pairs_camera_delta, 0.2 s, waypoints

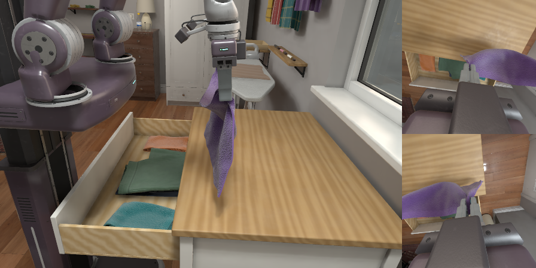R 55 -91 635, 8 89 45, -5 46 -89, 11. L 66 -214 890, 6 90 43, -4 43 -90, 3. Base. Camera 680, 3 -90 -43

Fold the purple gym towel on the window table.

R: position x=-7 y=-10 z=+10 rotation rx=-0.8 ry=+0.2 rz=-0.4 grip=-6 | L: position x=-7 y=-7 z=+11 rotation rx=-0.8 ry=+0.0 rz=-0.5 grip=-3 | base forward=-5 left=+47 turn_left=+0.1
